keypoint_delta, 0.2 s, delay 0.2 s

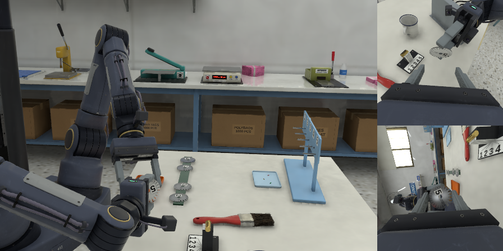R -86 397 821, 20 13 97, -2 99 -13, 59. L -110 403 874, 24 69 -68, -91 -8 -41, 78. Base. Camera 566, 0 28 96, 100 -2 0

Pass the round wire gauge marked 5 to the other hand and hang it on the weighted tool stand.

R500500500500513499500487502 L505498491 B500500500
